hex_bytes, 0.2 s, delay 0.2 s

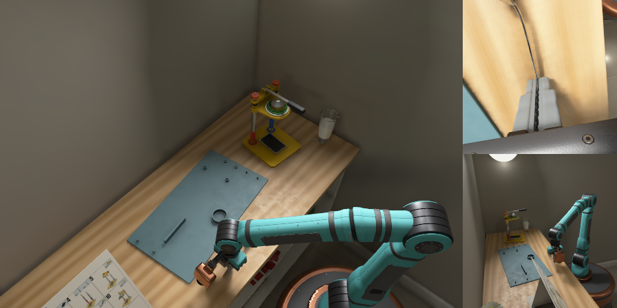R -9 1320 577, 0 100 0, 74 0 -68, 2. Base. Camera 1347, 0 77 64, 100 0 0

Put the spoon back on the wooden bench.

800800800800800800FF5800800800
